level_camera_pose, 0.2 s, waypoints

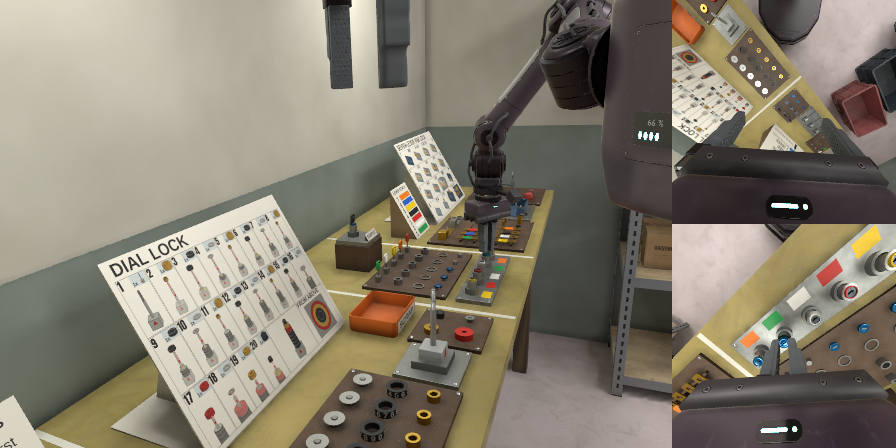R 351 415 1179, 0 100 0, -87 0 -49, 11. L 24 -4 448, 0 100 0, 31 0 -95, 110. Base. Camera 471, -2 27 96, 100 6 0
R588604545500600500413500451011 L506499362500600500531500405110 B500500500

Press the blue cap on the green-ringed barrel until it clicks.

R588604545500600500413500451000
